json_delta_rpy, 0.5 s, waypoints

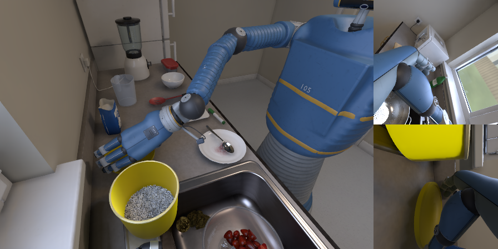R 982 17 51, 39 -62 -68, 86 51 4, 154, tips 26 -28 189, 37 182 190, 7 178 193, -22 175 190. L 665 691 370, 98 10 -18, 13 -98 15, 154, tips 26 17 196, 37 -167 198, 7 -168 200, -22 -169 194. Camera 936 543 574, -26 -73 -63, -94 34 0

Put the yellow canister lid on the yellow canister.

{"right": {"position": {"x": -6.5, "y": -5.6, "z": 90.5}, "rotation": {"roll": -0.1, "pitch": 0.3, "yaw": 3.8}, "thumb": {"thumb_x": 0.2, "thumb_y": 1.9, "thumb_z": 0.1}, "index": {"index_x": -0.3, "index_y": -5.7, "index_z": 2.2}, "middle": {"middle_x": 0.0, "middle_y": 0.0, "middle_z": 0.1}, "ring": {"ring_x": -0.1, "ring_y": 0.4, "ring_z": -0.5}}, "left": {"position": {"x": -0.6, "y": -0.2, "z": 0.5}, "thumb": {"thumb_x": 0.0, "thumb_y": -0.1, "thumb_z": 0.0}, "index": {"index_x": 0.0, "index_y": 0.1, "index_z": 0.0}, "middle": {"middle_x": 0.0, "middle_y": 0.1, "middle_z": 0.0}}}
